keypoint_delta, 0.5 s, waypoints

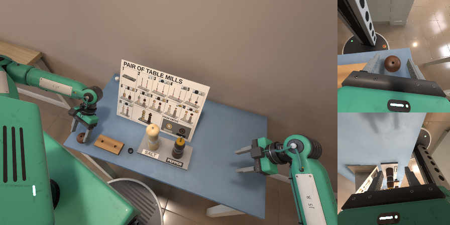R 291 624 193, -50 87 7, -15 0 -99, 60. L -387 750 349, -39 73 -56, -82 0 58, 76. Base. Camera 806, 4 84 54, 100 -4 0

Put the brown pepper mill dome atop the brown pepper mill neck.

R500500500 L499538500499499500499499500 B500500500
